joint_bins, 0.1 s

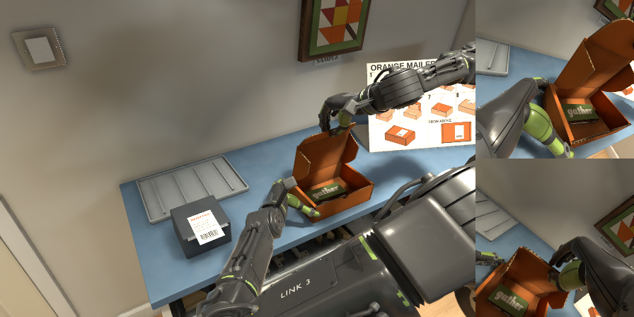R joints 88 16 -88 116 37 -97 91, 467 24 211, 24 -1 -97, 97 8 24, 10, tips 16 40 121, 21 62 124, 4 68 125, -12 89 121, -27 88 109. L joints 19 55 -50 107 78 -13 41, 441 112 41, 0 -87 -49, -100 0 0, 96, tips 15 21 118, 21 -116 118, 5 -115 120, -12 -109 120, -28 -107 100. Torso joints 382. Base. Camera -57 514 620, 75 -33 -58, -42 -91 -4

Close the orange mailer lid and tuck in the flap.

128 129 124 132 119 128 131 15 128 129 128 128 127 128 128 127 128 128 128 128 128 130 127 128 128 128 128 128 128 128 255 128 128 128 128 128 128 128 128 128 128 128 128 128 128 128 128 128 128 128
